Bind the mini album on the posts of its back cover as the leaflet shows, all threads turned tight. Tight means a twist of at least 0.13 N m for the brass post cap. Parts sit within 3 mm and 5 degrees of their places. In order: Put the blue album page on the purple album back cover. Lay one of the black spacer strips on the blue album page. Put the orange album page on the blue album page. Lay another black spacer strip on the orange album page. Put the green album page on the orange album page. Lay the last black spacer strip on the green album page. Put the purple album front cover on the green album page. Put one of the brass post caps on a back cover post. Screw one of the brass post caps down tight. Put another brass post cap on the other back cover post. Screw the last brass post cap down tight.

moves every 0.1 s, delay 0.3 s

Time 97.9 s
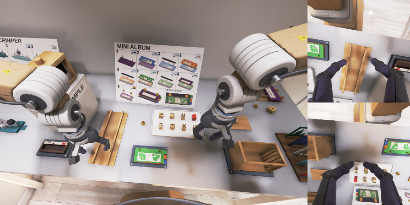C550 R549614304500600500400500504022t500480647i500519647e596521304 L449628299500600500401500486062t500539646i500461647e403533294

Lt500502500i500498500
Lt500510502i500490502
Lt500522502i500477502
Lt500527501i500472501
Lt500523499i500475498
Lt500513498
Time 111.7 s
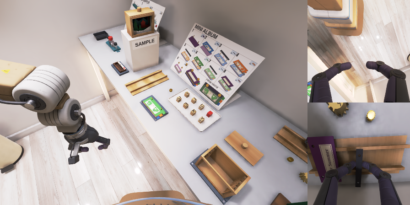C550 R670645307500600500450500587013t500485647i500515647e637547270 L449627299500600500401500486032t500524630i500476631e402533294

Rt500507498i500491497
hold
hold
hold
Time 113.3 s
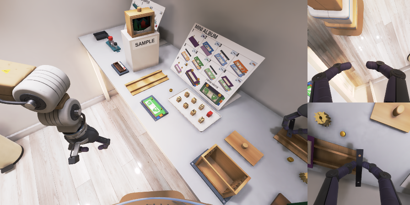C550 R641629322501600501421500561012t500487646i500515647e637538272 L449628298500600500401500486032t500524630i500476631e402533294

R443488501500479500500e489492516
R444488496500479500500e486487517
R445489491499479501500e487487516
R445490486499479501500e486492516
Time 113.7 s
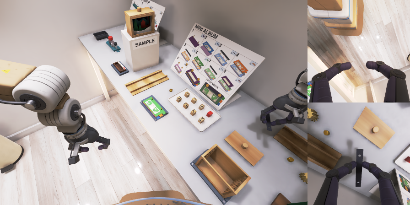C550 R619625327500600501406500534012t500487646i500515647e633536278 L449627298500600500401500486032t500524630i500476631e402533294

R446490483500480501500e484488516
R446491480500481501500e480485518
R446490480499481501500
R447490480499481500500
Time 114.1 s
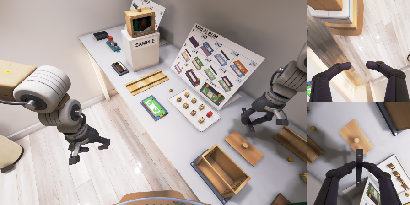C550 R596621323501600500400501505012t500487646i500515647e628531284 L449628298500600500401500486032t500524630i500476631e402533294

R447491480500481500500
R447491479500481501500
R448491479499481501500
R451491481499482501500e457487519
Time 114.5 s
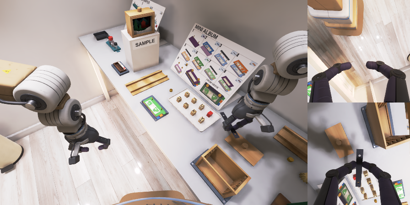C550 R575618315501600501403501477012t500487646i500515647e619526293 L449628298500600500401500486032t500524630i500476631e403533294

R463493486499486500500e464484513
R476495490500491500500e476488507
R488497494500496501500e489496503
R494498497500498501500
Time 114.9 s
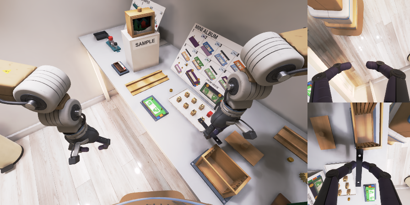C550 R554615308501600501412501453012t500487646i500515647e603523301 L449628298500600500401500486032t500524630i500476631e403533294

R498499498
hold
hold
hold
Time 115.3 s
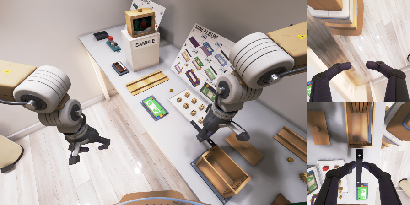C550 R549614306500600500415501447012t500487646i500515647e596519303 L449628298500600500401500486032t500524630i500476631e403533294

hold
hold
R502499499
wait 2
R500499499
hold
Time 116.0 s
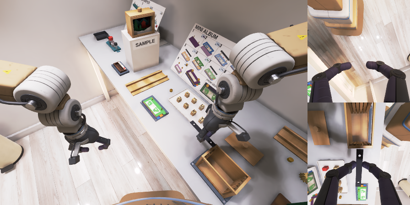C550 R550614306500600500415500447012t500487646i500515647e596519303 L449628298501600500401501486032t500524630i500476631e403533294

hold
B502503496
B506508487
B512516476
B517523466
B523530455
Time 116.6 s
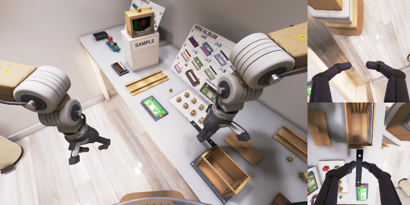C550 R549614306500600500415500447012t500487646i500515647e596520304 L449628299500600500401500486032t500524630i500476631e402533294

B528535446
R500499499 B533541437
B536544431
B539548425
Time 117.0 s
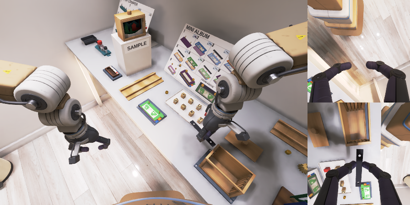C550 R549614306500600500415500447012t500487646i500515647e596520305 L449628299500600500401500486032t500524630i500476631e403533291

B542552420
B544553417
B544552417
B544553418
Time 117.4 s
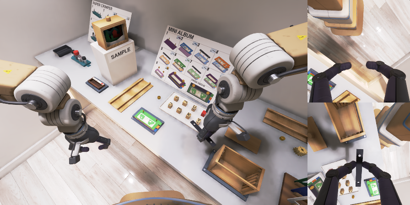C550 R550614306500600500415500447012t500487646i500515647e597520305 L449628299500600500401500486032t500524630i500476631e404533290

B543552420
B542550421
B538546427
B535543434
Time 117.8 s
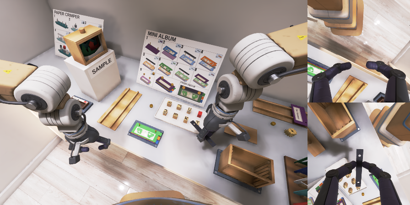C550 R550614306500600500415500447012t500487646i500515647e598520304 L449628299501600500401501486032t500524630i500476631e404533289

B530538442
B525533450
B520527460
B515519471
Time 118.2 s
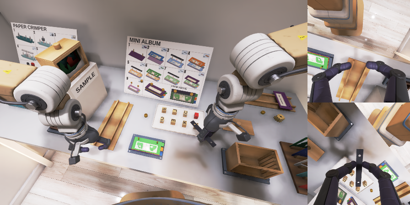C550 R550614306500600500415500447012t500487646i500515647e598520303 L450628298501600500401501486032t500524630i500476631e404533291

B509511482
hold
hold
hold
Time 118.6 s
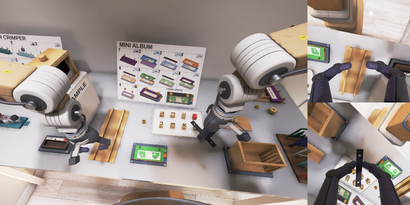C550 R550614306500600500415500447012t500487646i500515647e598519303 L450628298501600500401501486032t500524630i500476631e404533293

hold
hold
R488505499500494500500
R477511497500486500500
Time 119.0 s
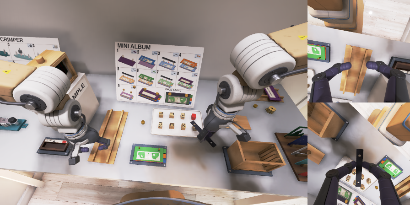C550 R550614306500600500415500447012t500487646i500515647e596519303 L449628298500600500401500486032t500524630i500476631e403533294

R465517496500480500500
R458520496501476501500
R454522497501474501500
R454523496501473501500
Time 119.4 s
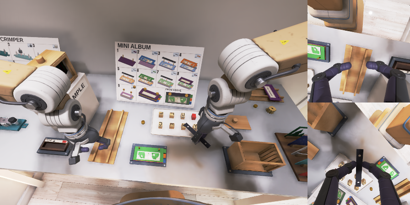C550 R544618306500600500422500437012t500487646i500515647e592521305 L449628298500600500401500486032t500524630i500476631e403533294

R454523496501473501500e454516502
R455523496501473502500e453515497
R457522496501474502500
R459522497501475501500
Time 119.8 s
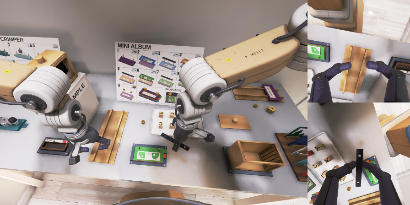C550 R525628304500600500451500413012t500487646i500515647e573529309 L450628298500600500401500486032t500524630i500476631e403533294

R468517498501481501500
R479512498500488501500
R490507499500493501500
R496503499
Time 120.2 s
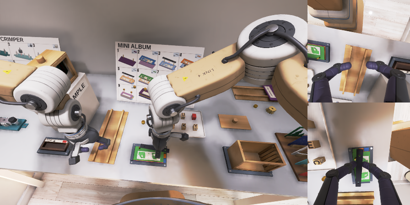C550 R507637303499600500485500401012t500487646i500515647e554535307 L450628298501600500401501486032t500524630i500476631e403533294

R499500499501499501500
hold
hold
R501499499
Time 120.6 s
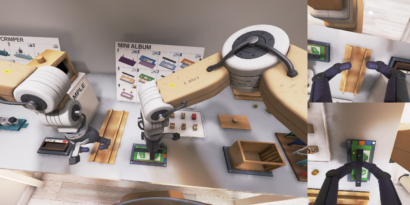C550 R503640303498600499494499400012t500487646i500515647e548538305 L450628298501600500401501486032t500524630i500476631e403533294

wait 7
R502500503
R503501507
R504502508
R504502506500501500500
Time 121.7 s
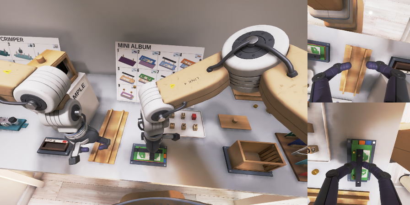C550 R503640303498600500494500400012t500487646i500515647e548538305 L450628298501600500401501486032t500524630i500476631e403533294

R503501504
R502499502
hold
hold
